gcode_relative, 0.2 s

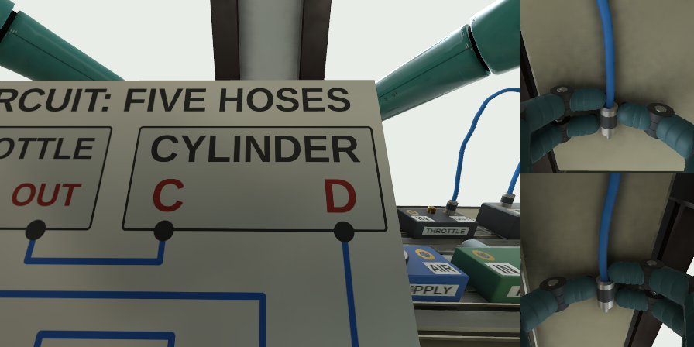R 625 -204 0, 3 -11 -99, 99 17 1, 11, tips 0 -17 130, 12 9 130, -12 13 131. L 602 258 0, 1 10 -99, -100 6 0, 11, tips 0 16 130, 12 -9 130, -12 -13 131. Base. Camera 200 2 233, 96 2 -28, 2 -100 0

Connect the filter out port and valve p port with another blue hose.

T1 G91 G1 X0.0 Y0.0 Z0.0 A0.0 B0.0 C0.0 S8.2
T1 M100 (thumb) 0.0 3.9 -0.9
T1 M100 (index) 0.0 1.0 0.1
T1 M100 (middle) 0.0 -2.9 -0.9
T2 G91 G1 X0.0 Y0.0 Z0.0 A0.0 B0.0 C0.0 S9.6
T2 M100 (index) 0.0 -0.4 0.2
